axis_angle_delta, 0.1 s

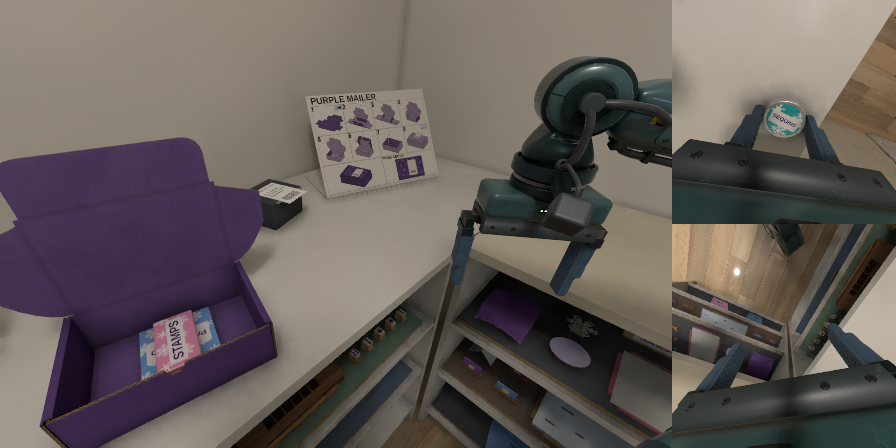R 325 -306 146, -1 1 -100, 42 91 0, 110. L 490 430 15, -1 0 -100, -58 81 1, 53. Base. Camera 116 -25 393, 82 -23 -52, -27 -96 0

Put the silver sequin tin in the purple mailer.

left position: 0.0 0.0 0.0; rotation: -0.07 -0.99 0.12 0.1; gripper: 4.7
base: 0.0 0.0 0.0
